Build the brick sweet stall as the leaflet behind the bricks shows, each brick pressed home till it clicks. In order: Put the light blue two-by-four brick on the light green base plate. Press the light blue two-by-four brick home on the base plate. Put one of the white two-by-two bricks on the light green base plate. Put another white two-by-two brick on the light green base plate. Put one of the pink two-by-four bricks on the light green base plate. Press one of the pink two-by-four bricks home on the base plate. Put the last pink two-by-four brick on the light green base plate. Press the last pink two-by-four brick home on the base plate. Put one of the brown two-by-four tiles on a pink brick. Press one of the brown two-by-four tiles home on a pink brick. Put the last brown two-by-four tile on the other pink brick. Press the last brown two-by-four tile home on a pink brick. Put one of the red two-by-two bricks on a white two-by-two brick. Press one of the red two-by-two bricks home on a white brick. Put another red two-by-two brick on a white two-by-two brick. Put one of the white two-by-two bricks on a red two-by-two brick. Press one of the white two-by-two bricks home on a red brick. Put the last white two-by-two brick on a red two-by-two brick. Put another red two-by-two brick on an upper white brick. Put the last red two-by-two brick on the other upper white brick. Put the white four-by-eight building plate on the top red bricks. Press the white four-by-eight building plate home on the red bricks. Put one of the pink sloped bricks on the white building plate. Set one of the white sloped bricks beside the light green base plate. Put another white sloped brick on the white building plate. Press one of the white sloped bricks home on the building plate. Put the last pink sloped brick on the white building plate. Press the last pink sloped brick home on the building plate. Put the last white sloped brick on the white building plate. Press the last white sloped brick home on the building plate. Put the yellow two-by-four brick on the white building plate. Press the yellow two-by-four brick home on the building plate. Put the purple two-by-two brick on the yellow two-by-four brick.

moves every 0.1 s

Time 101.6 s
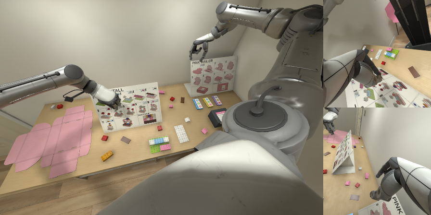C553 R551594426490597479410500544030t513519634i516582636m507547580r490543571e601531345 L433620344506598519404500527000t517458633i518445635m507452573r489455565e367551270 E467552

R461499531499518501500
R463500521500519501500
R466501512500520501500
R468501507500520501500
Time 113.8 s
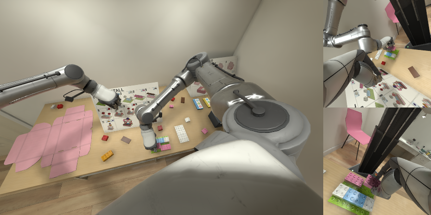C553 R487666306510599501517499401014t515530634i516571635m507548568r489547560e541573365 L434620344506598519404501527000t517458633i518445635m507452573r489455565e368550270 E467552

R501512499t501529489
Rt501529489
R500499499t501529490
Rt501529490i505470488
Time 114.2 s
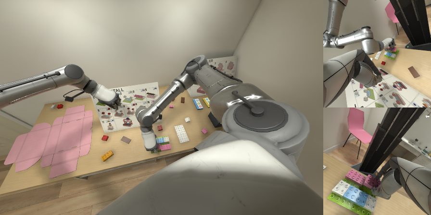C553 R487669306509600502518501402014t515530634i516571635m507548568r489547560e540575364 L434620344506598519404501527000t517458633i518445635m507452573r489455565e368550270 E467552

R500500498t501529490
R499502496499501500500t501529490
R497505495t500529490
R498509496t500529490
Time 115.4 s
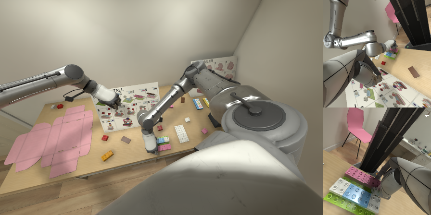C553 R487676306510600501517499402014t515530634i517571635m507548568r489547560e540580363 L434620344506598519404501527000t517458633i518445635m507452573r489455565e368551271 E467552

R500500503t500529490
R500500502t500529490
R499500502t500529490
R500501500t500529490
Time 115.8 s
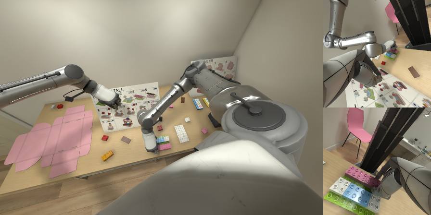C553 R487676307510600501517499402014t515530634i517571635m507548568r489547560e540580363 L434620344506598519404501527000t517458633i518445635m507452573r489455565e368551270 E467552

R500502499t500529490
R500503498t500529490
Rt500529490
Rt500529490
R501501498t500522493i503478492
Rt500508498i501492498
Rt500499500i500501500
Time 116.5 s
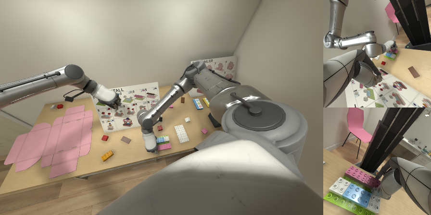C553 R487676307510600501517499402015t515529634i517571635m507548568r489547560e540580363 L434620344506598519404501527000t517458633i518445635m507452573r489455565e368551270 E467552

R500500499
Ri500501500
R500500499t500499500i500501500
Rt499497500i500502500
Rt499496500i500504500
Rt499496500i500503500
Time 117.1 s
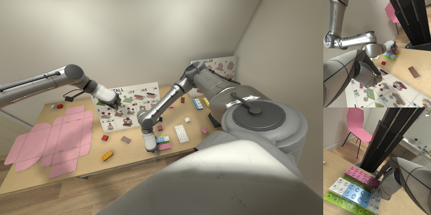C553 R487676307510600501517499402020t515526634i517576635m507548568r489547560e540580363 L434620344506598519404501527000t517458633i518445635m507452573r489455565e368551271 E467552

Rt499496500i500501500
R500499499t499496500
R500495499
R501489499
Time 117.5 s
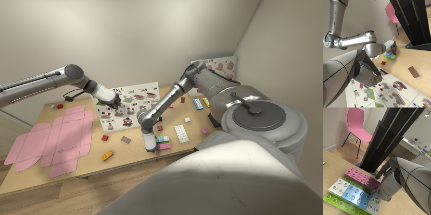C553 R487675307510600501517499402024t514522634i517576635m507548568r489547560e540580363 L434620344506598519404501527000t517458633i518445635m507452573r489455565e368550270 E467552

R502485498
R502485497e499490503
R502490497t500501500e497492502
hold
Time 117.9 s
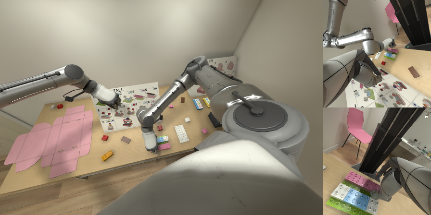C553 R488670306510600501518499402024t514522634i517576635m507548568r489547560e541576364 L434620344506598519404501527000t517458633i518445635m507452573r489455565e368551270 E467552

Rt500502500m500499504r500498503
R500500499i499499500m500499512r501497511
Rt500504500i499496500
Rt501504500
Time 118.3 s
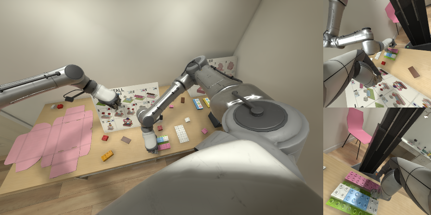C553 R488670306510600501517499402019t514525634i516574635m507547579r490543570e541576364 L434620344506598519404501527000t517458633i518445635m507452573r489455565e368551270 E467552

Ri500495500
Rt500503500i500495500
Rt500503501i500495500
Ri500495500
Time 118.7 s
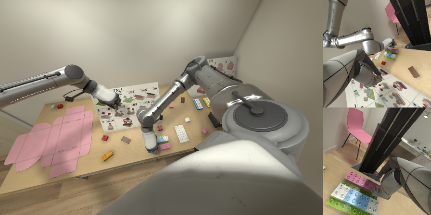C553 R488670306510600501517499402013t515529634i516568636m507547580r490544571e541576364 L434620344506598519404501527000t517458633i518445635m507452573r489455565e368551270 E467552

Rt501504500i501495500
Rt501506500i501494500
Rt501506500i501494500
Rt501505500i501495500
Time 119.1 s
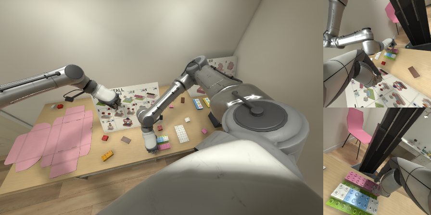C553 R488670306510600501517499402004t516535635i517562636m507547580r490544571e541576364 L434620344506598519404501527000t517458633i518445635m507452573r489455565e368551270 E467552

Rt501505500i501494500
Rt501505500i500495500
Rt501505500i500495500
R500500499t501505500
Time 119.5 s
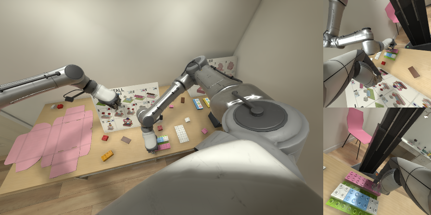C553 R488670306510600501517499402000t517540635i518556636m507547580r490544571e541576364 L434620344506598519404501527000t517458633i518445635m507452573r489455565e368551270 E467552

R500503499t501505500
R501506499t501505500
R501509499t500504499i500496499
R501510498t500505498i501494498m500500497r500500497
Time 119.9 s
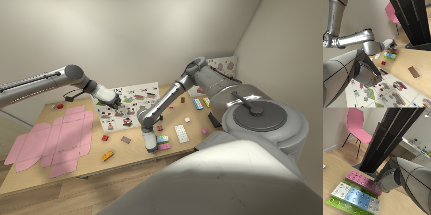C553 R488672307510600501517500402000t517542635i518556636m507547580r490544571e541577364 L434620344506598519404501527000t517458633i518445635m507452573r489455565e368551271 E467552

R502513498t501508497i502490497
R502514498t501509497i502489496m500500497r500500497
Rt501507498i502490497m500500498r500500498
Rt501507498
Rt501507498
